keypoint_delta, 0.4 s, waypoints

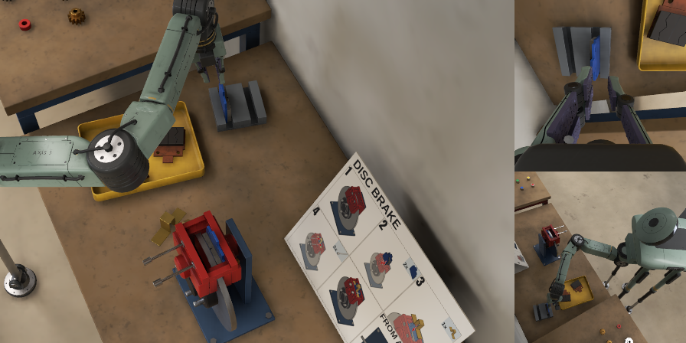R -73 1565 1175, 13 99 7, -97 14 -21, 20. Base. Camera 1722, 2 86 51, 100 -2 0

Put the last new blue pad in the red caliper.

R537541512470507483469496483
